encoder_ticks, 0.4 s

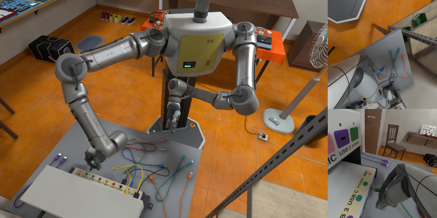R joints 71 80 -112 96 -119 74 2, 461 -592 49, 33 -21 -92, -62 -78 -4, 0, tips 18 42 121, 19 61 123, 7 48 68, -11 47 60. L joints 82 -3 -113 123 18 -104 -49, 397 -186 169, 93 -37 0, 0 0 100, 17, tips 16 -27 122, 17 -74 123, 7 -47 80, -11 -44 71. Torso joints 774. Base. Camera 879 -369 923, -63 17 -76, 21 98 4
2857,2954,777,3143,695,2891,2076,0,18,42,121,19,61,123,7,48,68,-11,47,60,2985,2014,767,3443,2247,862,1496,17,16,-27,122,17,-74,123,7,-47,80,-11,-44,71,774,0,0,2048

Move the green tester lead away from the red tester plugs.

2856,2959,777,3161,688,2896,2090,0,21,54,117,22,46,116,7,48,68,-11,47,60,2985,2014,766,3444,2247,861,1497,17,15,-27,122,17,-74,123,7,-47,80,-11,-44,71,774,0,0,2048
